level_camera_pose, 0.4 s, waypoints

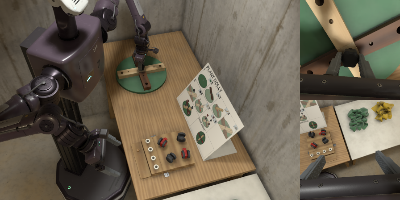R -85 948 486, 65 76 0, 4 -3 -100, 110. L -10 1319 1297, 0 100 0, -28 0 -96, 35. Base. Camera 1393, 3 79 62, 100 -3 0
R479737371565576500504497400110 L498830574500600500472500404035 B500500500

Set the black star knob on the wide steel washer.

L497830574500600499406500466026
